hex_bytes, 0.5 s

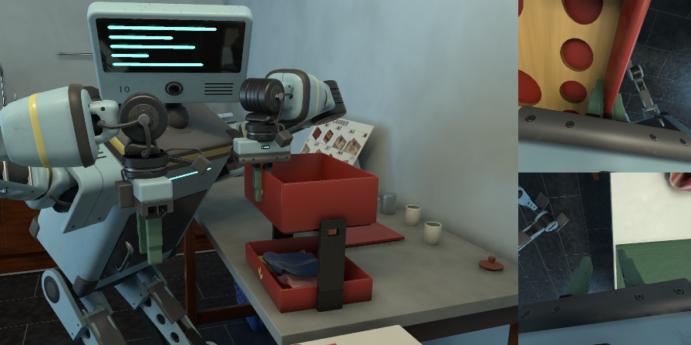R -167 288 719, 1 100 -1, 46 -1 -89, 41. L 8 275 1000, 1 100 1, -96 1 -29, 6. Base. Camera 479, 0 22 98, 100 -1 0

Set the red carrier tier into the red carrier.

800800800800800800A198008058DD800800800FFB800800800
